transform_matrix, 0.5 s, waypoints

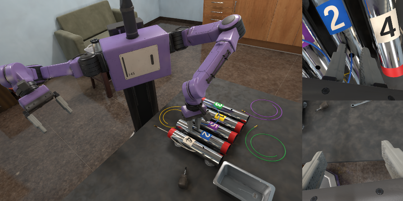R 410 -393 309, 58 40 -71, 57 -82 0, 94. L 474 115 81, 3 0 -100, -7 -100 0, 26. Base. Camera 959 -167 737, -74 17 -65, 33 94 -13
right matrix: 0.576 0.573 0.583 0.410 0.407 -0.819 0.404 -0.393 0.709 0.004 -0.705 0.309; gripper: 0.094
left matrix: 0.997 -0.067 0.034 0.474 -0.067 -0.998 -0.002 0.115 0.034 -0.001 -0.999 0.081; gripper: 0.026
base: 0.000 0.000 0.000

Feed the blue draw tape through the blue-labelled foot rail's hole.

left matrix: 0.988 -0.145 0.055 0.478 -0.145 -0.989 -0.013 0.118 0.056 0.005 -0.998 0.127
